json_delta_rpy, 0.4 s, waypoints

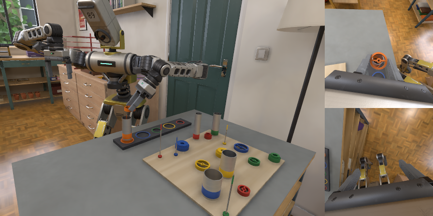R 312 -139 264, 0 0 -100, 0 -100 0, 110. L 373 280 175, 39 -51 -76, -79 -61 1, 46. Base. Camera 1043 619 427, -91 -27 -32, -30 95 4

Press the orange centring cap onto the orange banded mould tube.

{"left": {"position": {"x": 7.1, "y": -13.2, "z": -28.2}, "rotation": {"roll": 0.0, "pitch": -0.1, "yaw": 0.0}, "grip": 0.33}}
